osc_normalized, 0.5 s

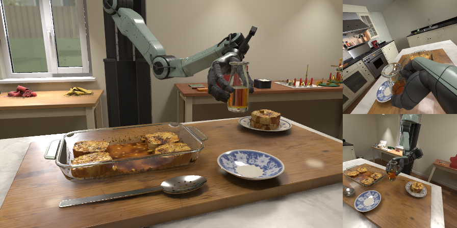R 693 444 197, 76 30 -57, 36 -93 0, 49, tips 20 20 149, 27 87 150, 5 90 150, -16 85 145. Camera 1440 262 331, -96 -1 -27, -1 100 -1

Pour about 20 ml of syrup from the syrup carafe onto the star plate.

[-0.020, 0.055, -0.001, -0.047, -0.071, 0.141, 0.40, 0.000, 0.000, 0.000, 0.000, 0.000, 0.000, 0.000, 0.000, 0.000, 0.000, 0.000, 0.000]
